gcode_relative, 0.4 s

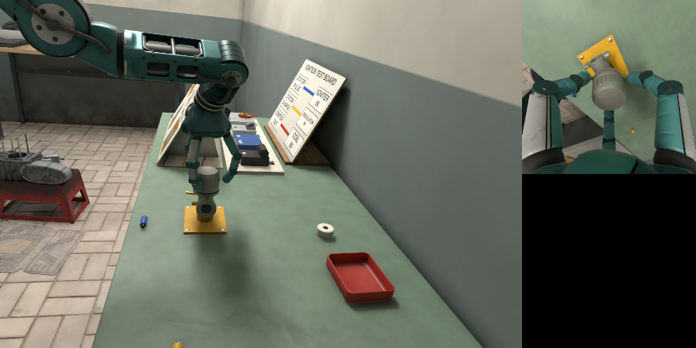R 543 86 907, 4 -9 -100, 46 -88 10, 64, tips 0 -41 153, 35 20 152, -35 20 153. Base. Camera 458 -610 1234, 26 88 -41, 97 -24 10

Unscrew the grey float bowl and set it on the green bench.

G91 G1 X-0.6 Y0.6 Z0.5 A0.3 B0.0 C-11.5 S48.7
M100 (thumb) 0.0 4.8 0.0
M100 (index) -1.5 -1.2 1.1
M100 (middle) 3.1 -1.8 0.0
